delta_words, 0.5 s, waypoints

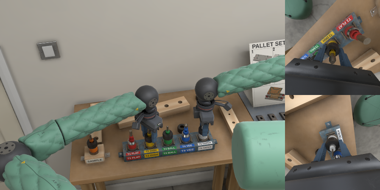R 189 950 930, 0 100 0, 4 0 -100, 41. L -34 951 903, 0 100 0, -70 0 71, 42. Base. Camera 1041, -4 63 78, 100 7 0

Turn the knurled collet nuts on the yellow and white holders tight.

R up 1 cw 6 close 9 L right 0 tipaway 0 close 10 B500500500
